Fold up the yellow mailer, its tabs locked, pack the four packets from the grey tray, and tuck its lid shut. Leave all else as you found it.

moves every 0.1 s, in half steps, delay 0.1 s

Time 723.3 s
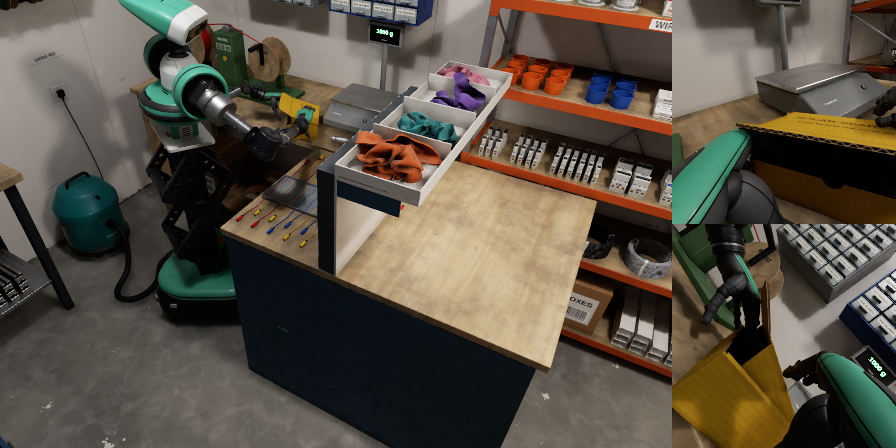C539 R467761757525574562489438578096t515488623i521602625m504607625r487607621l473603603e439712633 L439764794551581470427522435080t515502624i521404625m505411626r487386617l472403606e317755773

R526500503498474502500 L491502471498472502500e494506461
R526500505498474500500 L491502469496472502500e496504459
R523502507498474500500 L493502469496472502500e500504462
R525500509500474500500 L493502469496474502500i499500500e504502464
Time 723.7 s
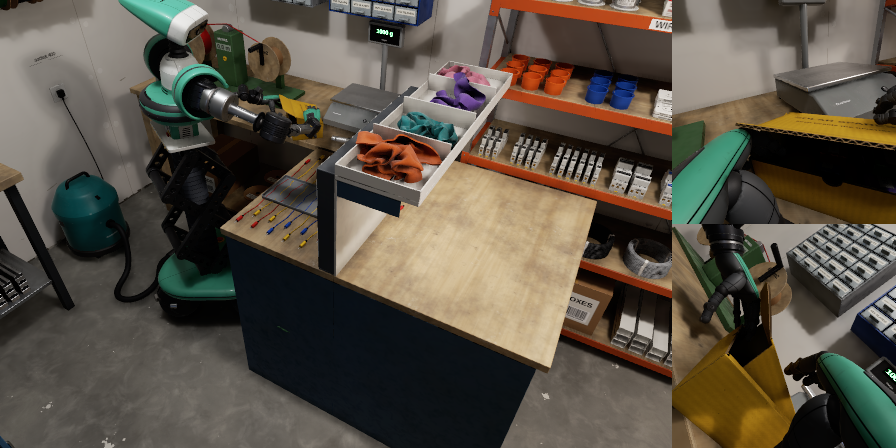C539 R473761758512574566472439574096t515488623i521606624m504607625r487607621l473603603e447700643 L437764788556581483443523421081t515502624i522404625m503409627r485385617l472403606e315756763

R525502511500474500500 L495502469498474502500m484467489e505502468
R523500511498472500500 L497502470498472502500r510546503e509500473
R521500512498474500500 L497502472498474502500i500501500e512500479
R519500512500476500500 L499502472496476500500e516502486
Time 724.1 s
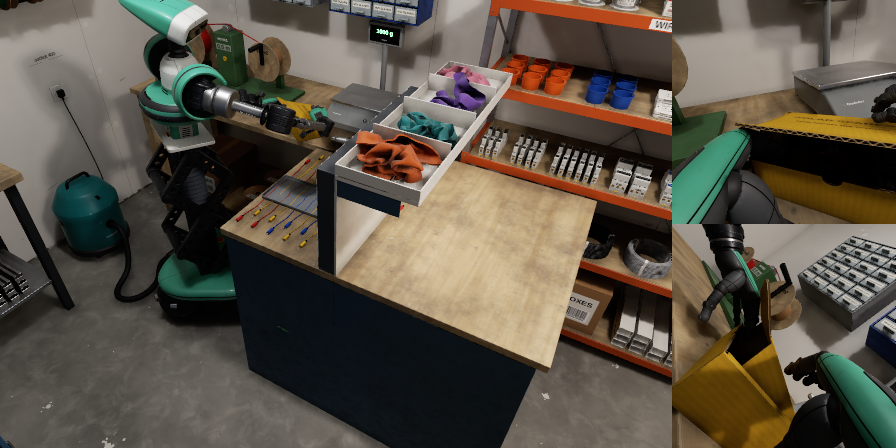C539 R477761760500574567460439568096t515488623i521606624m504607625r487607621l473603603e450699652 L436764783558581494458523412081t515502624i521404625m503410627r485385617l472403606e316756759

R517502512500478500500 L501502474496478500500e517502490
R515500510500482500500 L500502478496480500500m485467490e517500490
R511498509498486500500 L500500482498484500500i500499500e517500492
R507500507498488500500 L502500484498488500500r511546502e514500498
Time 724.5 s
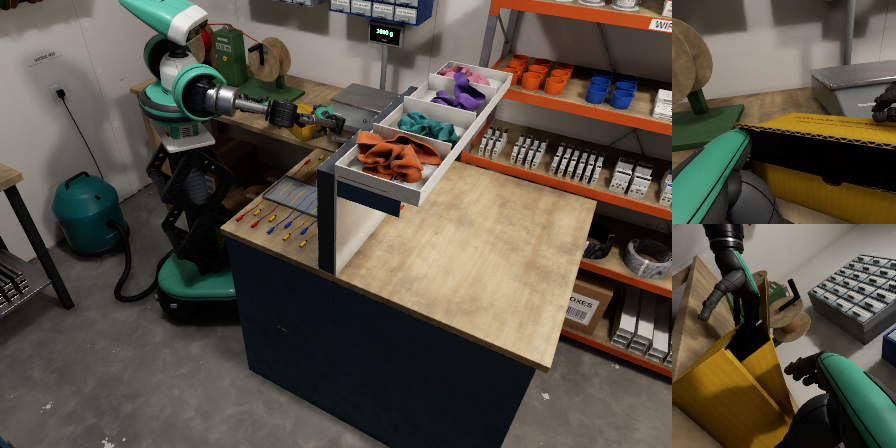C539 R480761763488574566449438560096t515488623i521606624m504607625r487607621l473603603e450701668 L436764778558581504474524406080t515502624i521405625m504410627r485385617l472403606e319756756

R505500507500492500500 L501500488496492500500e510500499
R502500502500496500500
hold
Lm486467490
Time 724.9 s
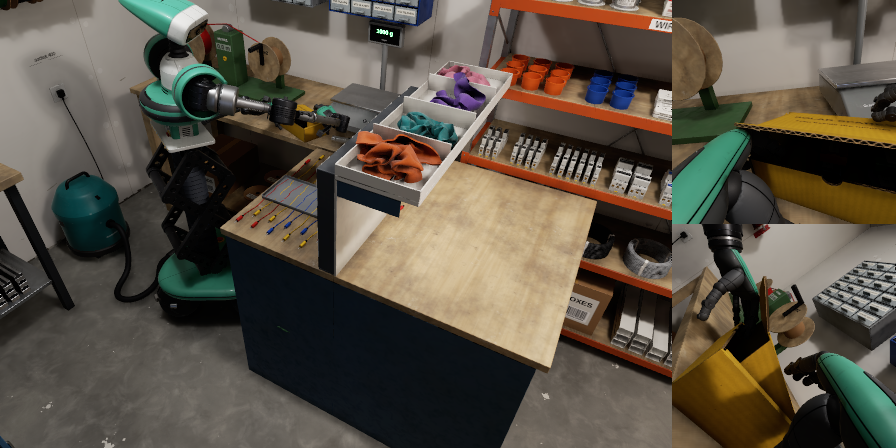C539 R481761763484574565445439557096t515488623i521606624m504607625r487607621l473603603e450702672 L436764776558581507479524405081t515502624i521404625m504409627r485385617l472403606e321756756

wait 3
Li501501500
hold
R498498500 Lr511546502
hold
Li500499500m487467490
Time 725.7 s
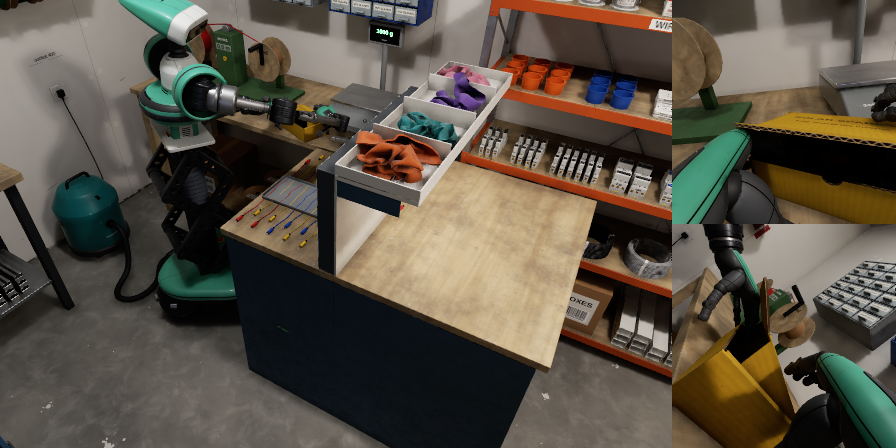C539 R481761763485574565446439557096t515488623i521606624m504607625r487607621l473603603e450702671 L436764776558581507479524405081t515502624i522404625m504410626r485385617l472403606e321756756

Lr512546502
Li499507500m496488498r510525505l500494497
Li499511500m500500499r498484492l498493496
Lr496484492l498493496
Lr495485491l498494496
Lr498495496
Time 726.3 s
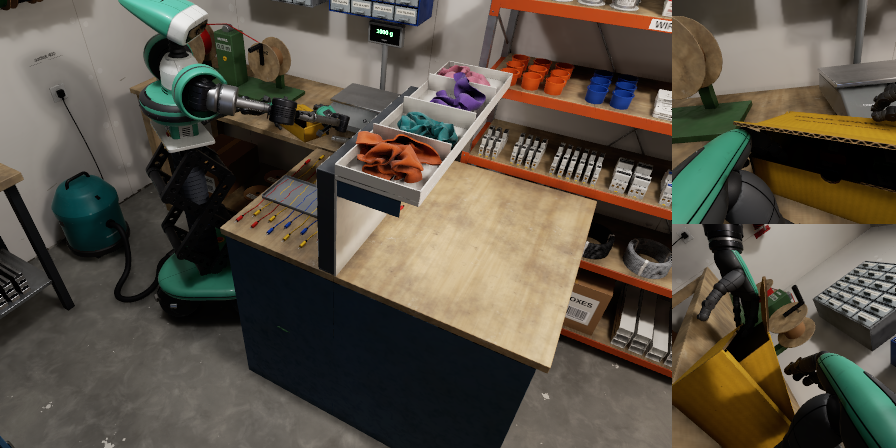C539 R481761763485574565446439557096t515488623i521606624m504607625r487607621l473603603e450702671 L436764776558581507479523405076t515502624i521414625m504410626r484374612l471398604e321756756

Lr501504502l498495497
Lr502506504l498495497
Lr502505504l498494496
Lr501503502l499494495
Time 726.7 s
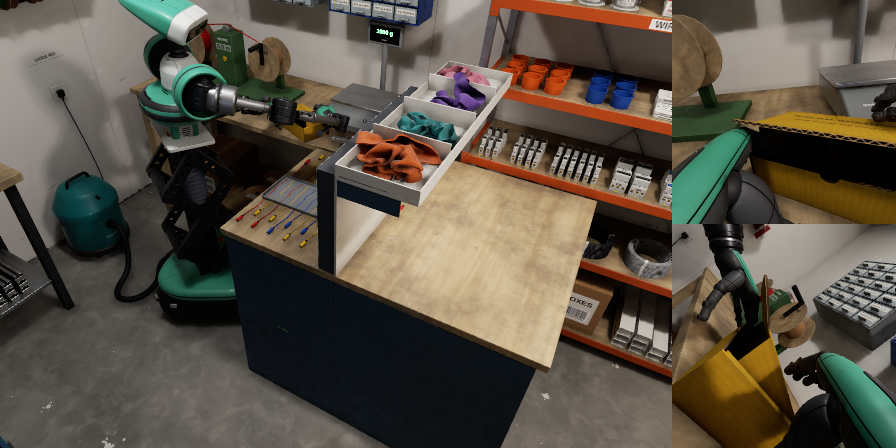C539 R481761763485574565446439557096t515488623i521606624m504607625r487607621l473603603e450702671 L436764776558581506479522405075t515502624i521415625m504410626r483374611l469392600e321756756

hold
hold
R502496502 Ll499497498
R504490502
R506484505
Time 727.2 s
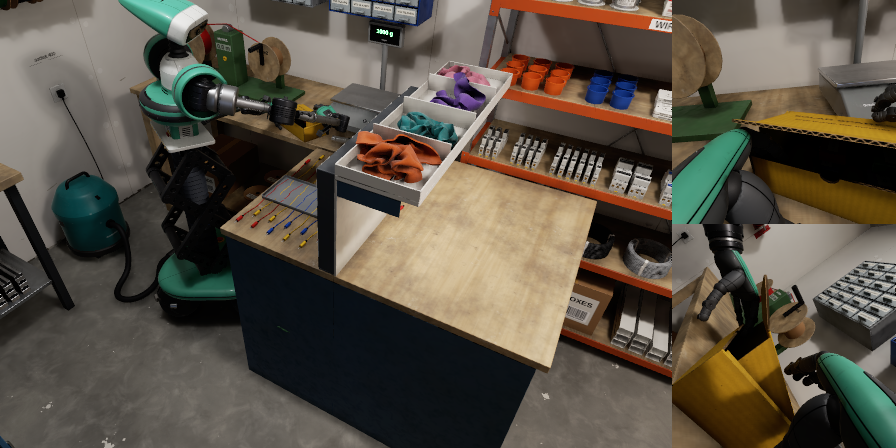C539 R481761764484574565446439557096t515488623i521606624m504607625r487607621l473603603e450702672 L436764776558581506479522405075t515502624i521415625m504410626r484376613l468388597e321756756

R506480505
R505476507
R508476505
R508474505 L500496500e503500508
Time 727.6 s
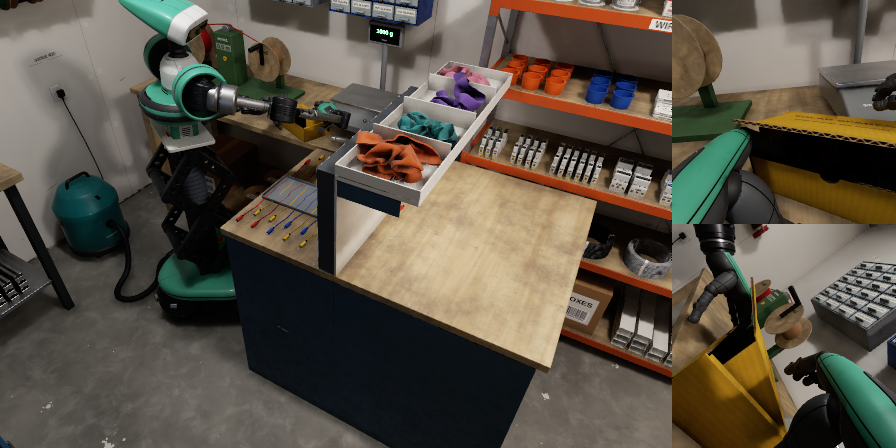C539 R482757765484574565446439557096t515488623i521606624m504607625r487607621l473603603e450700672 L436764776558581506479522405075t515502624i521415625m504410625r484376613l468387596e321756756

R508474505 L500492500e504502517
R508472501 L500486500e506500521
R511468493 L498480500e508500521
R512460485 L498476500e510500521
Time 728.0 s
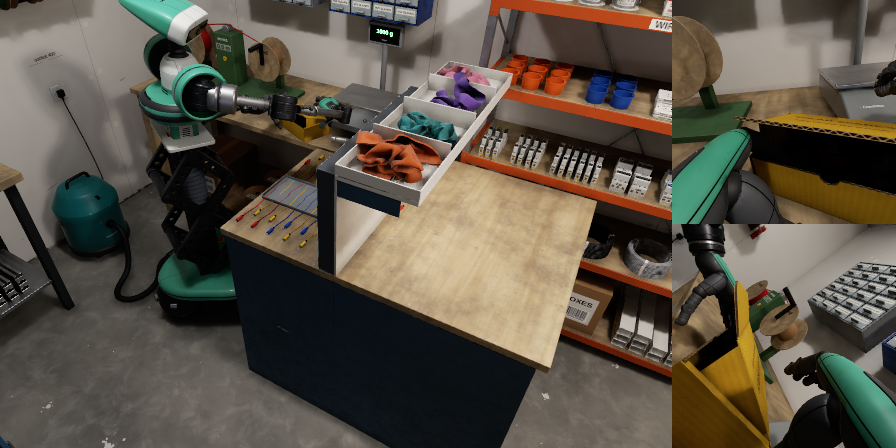C539 R484751765484574565446439557096t515488623i521606624m504607625r487607621l473603603e451696671 L436762776558581506479522405075t515502624i521415625m504410626r484376613l468387596e322756759

R508462481 L498476498e510500519
R508468485 L498476498e512498519
R505478490 L498478498r501499501e510498519
R503488494 L500484500e510498519
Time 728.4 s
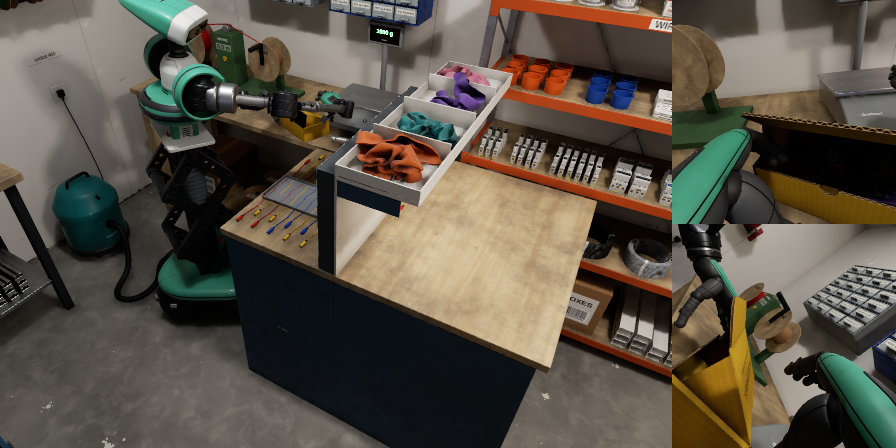C539 R486743762485574565445439557096t515488623i521606624m504607625r487607621l473603603e452693668 L436757775558581506479522405075t515502624i521415625m504410625r484376613l468387596e324756764

L500490500e508498519
L500494500
hold
hold
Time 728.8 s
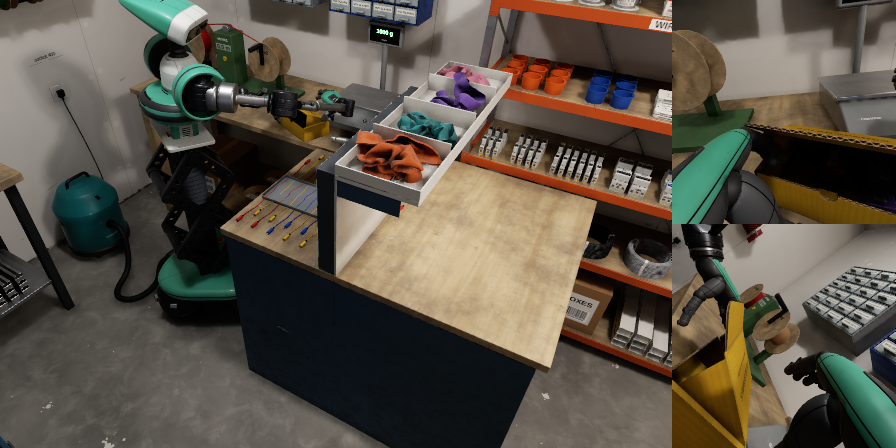C539 R487743761484574565445439557096t515488623i521606624m504607625r487607621l473603603e452692667 L436755776558581506479522405075t515502624i521415625m504410625r485375614l468387596e325756766

hold
hold
L494500501e497500512
L487502505e492498521
L479502510e482498520
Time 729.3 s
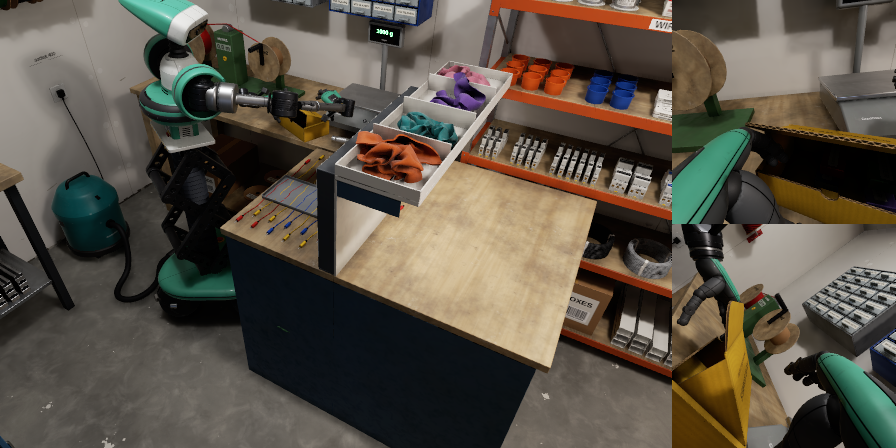C539 R487743761484574565446439557096t515488623i521606624m504607625r487607621l473603603e452693667 L435756776558581506479522405075t515502624i521415625m504410625r485375614l468387596e324756768

L472502515
L469502523
L469500529
L468498537
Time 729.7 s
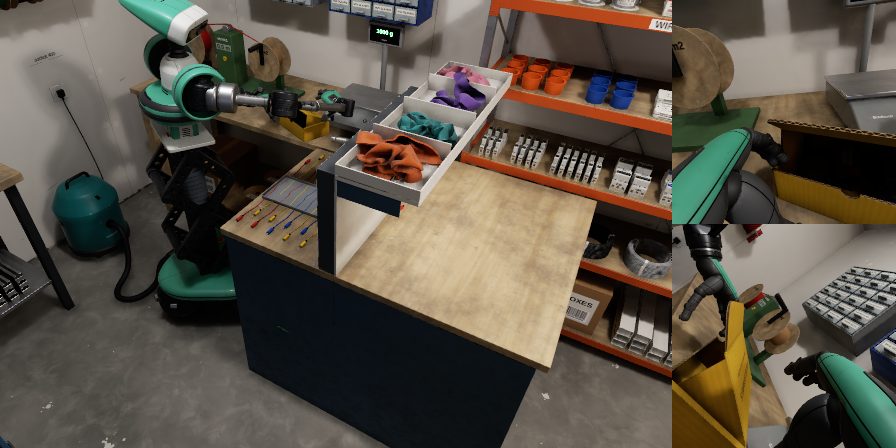C539 R487742761484574565446439557096t515488623i521606624m504607625r487607621l473603603e452693667 L429756779558581506479522405075t515502624i521415625m504410625r485375614l468387596e319755771

L467496541
L469498541
L472498539e467488527
L477496530e473488523
